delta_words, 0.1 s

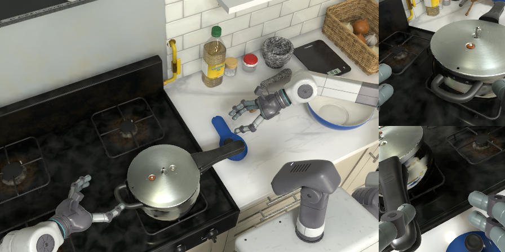R 171 1021 770, -82 55 -16, -7 18 98, 55, tips 0 -37 146, 12 35 146, -12 36 147. L -220 979 487, 46 46 76, 82 11 -56, 105, tips 0 62 145, 12 -60 147, -12 -60 147. Camera 1214, 1 80 59, 100 -2 0

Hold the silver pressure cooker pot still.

R left 28 up 18 near 38 tipnear 4 ccw 6 tipleft 6 open 1t500499500i500500500m500501500 L left 2 down 31 away 6 tipnear 4 cw 7 tipleft 1 close 8t500499500i500499500m500499500
